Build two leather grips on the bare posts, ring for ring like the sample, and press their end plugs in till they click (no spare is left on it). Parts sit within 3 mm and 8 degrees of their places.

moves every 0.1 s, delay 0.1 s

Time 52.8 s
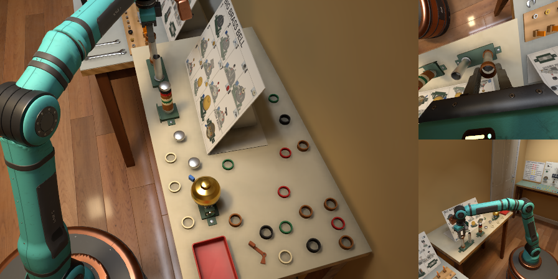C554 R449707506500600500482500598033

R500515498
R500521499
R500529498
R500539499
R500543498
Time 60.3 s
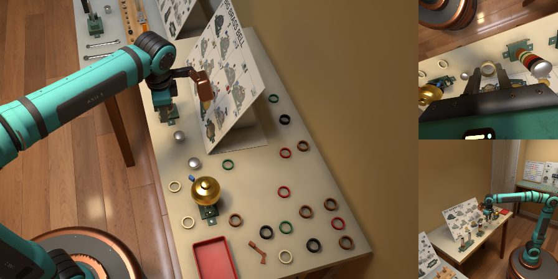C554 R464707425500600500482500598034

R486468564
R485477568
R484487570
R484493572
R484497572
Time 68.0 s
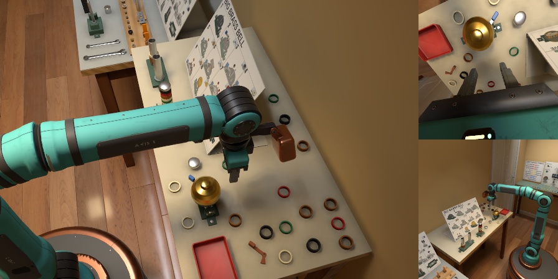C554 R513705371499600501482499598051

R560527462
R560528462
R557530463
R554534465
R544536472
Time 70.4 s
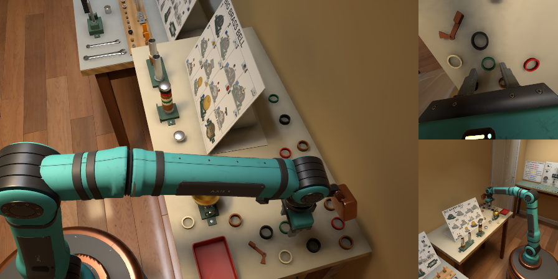C554 R548732348500600500482500598051

R499516501
hold
R499502500
R498499500500500500460
R498499500500500500460
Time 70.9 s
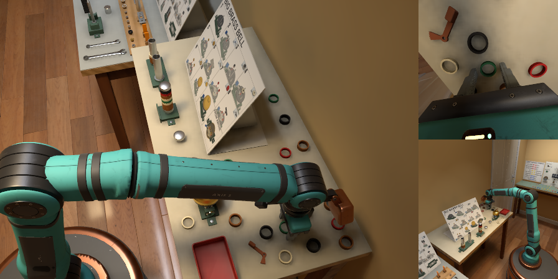C554 R548738348500600500482500598051

R499498500500500500460
R499499500500500499490
R498497500500500499490
R494487503500500500490
R488475507
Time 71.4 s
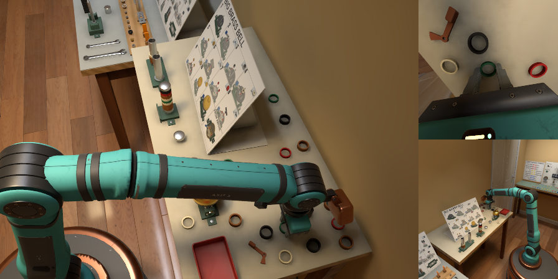C554 R548738348500600500482500598034

R476464515
R463458523
R453457529
R447457533
R445460534
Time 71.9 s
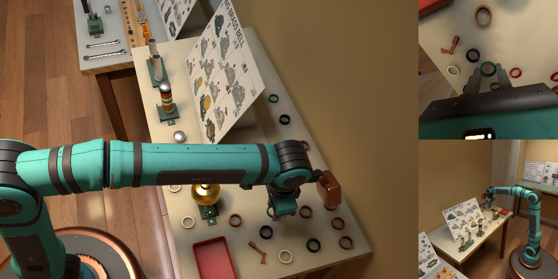C554 R537724355500600500483500598034

R445461535
R444461535
R444461535
R444462536
R445464539
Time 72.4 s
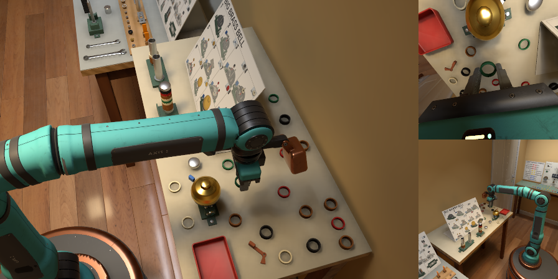C554 R516709369500600500482500598034

R448468544
R451472550
R456479556
R460486561
R465492566
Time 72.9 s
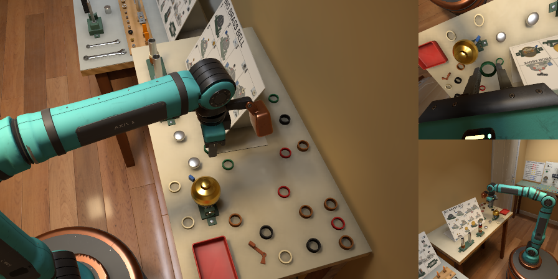C554 R497698388500600499482501598034

R468496569
R471498570
R472499570
R472499571
R472499571
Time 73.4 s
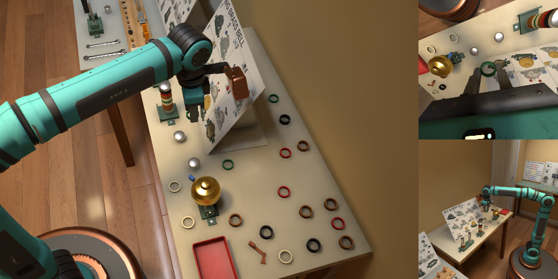C554 R485696415500600499482501598034

R472499571
R472500571
R472499571
R472500571
R472499571
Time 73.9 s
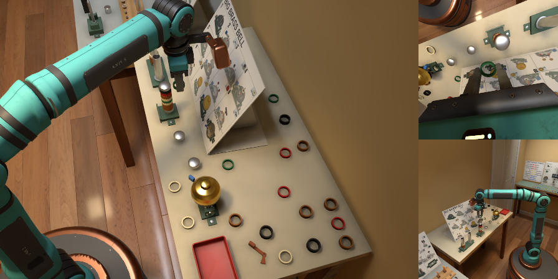C554 R475696443500600499482501598034

R473500571
R473499571
R473499570
R472500570
R472501570
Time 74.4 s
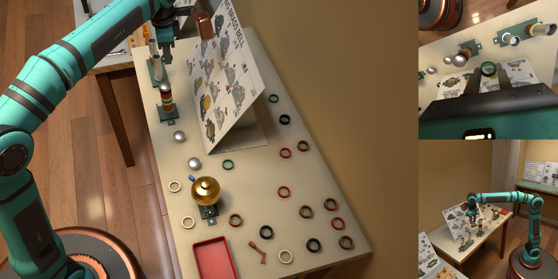C554 R464696471500600499482501598034

R471502569
R470505567
R470511561
R471517553501500500500
R478522538
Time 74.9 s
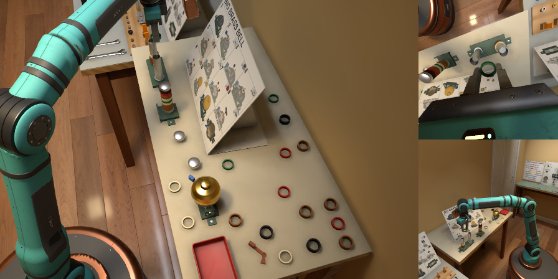C554 R453699498500600499482501598034

R485522523
R493516510
hold
hold
R499500499
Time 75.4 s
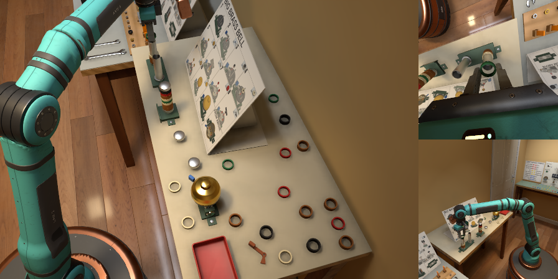C554 R449706506500600500482500598034

hold
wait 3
R500498497
R501498497
hold
hold
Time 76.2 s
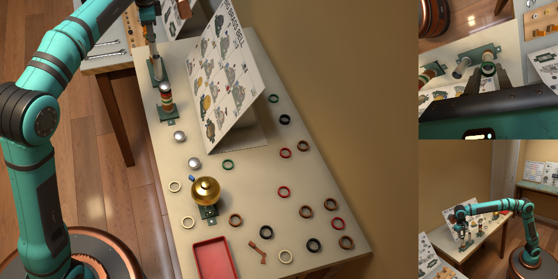C554 R449706506500600500482500598034

hold
R499504498
R499510498
R499514498
R500517499
R500525499
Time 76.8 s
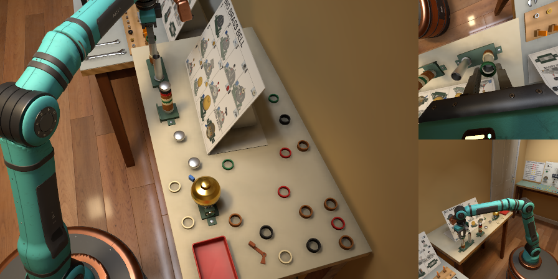C554 R449708506500600500482500598034

R500534499
R500535499
R500530499
R500519498
hold
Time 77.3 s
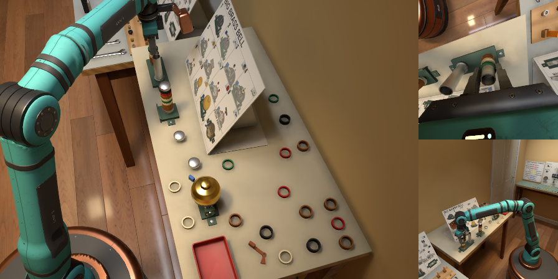C554 R449720506500600500482500598034

hold
hold
hold
R499498499500500500516
hold
hold
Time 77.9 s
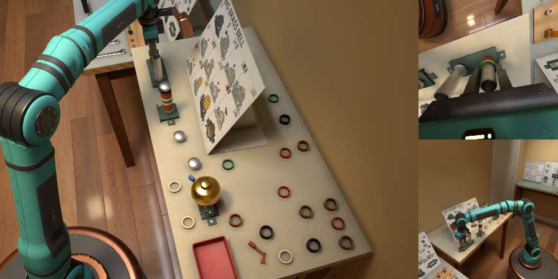C554 R449723506500600500482500598037

R500499499
R500492499
R500479499
R500461497
R500445495500500499500
R503441485500500498500
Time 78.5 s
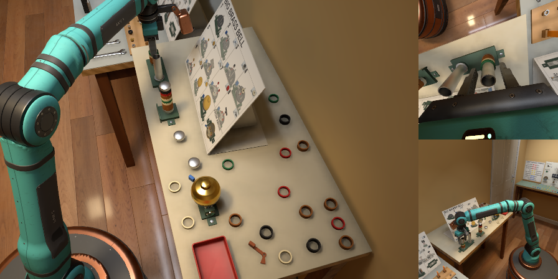C554 R449718506500600500482500598050

R506447468501500497500
R510460449501500496500
R513473434501500495500
R515484427501500494500
R515492425501500494500
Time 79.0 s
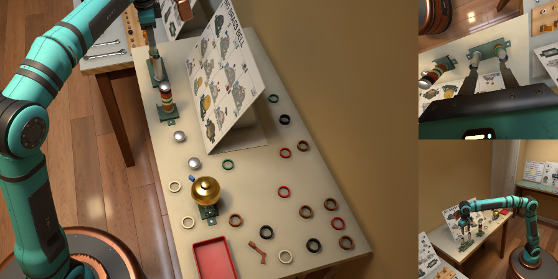C554 R451700493504600501482500598050

R516496424501500493500
R516498423501500493500
R516499423501500493500
R515499423501500493500
R515500423501500492500
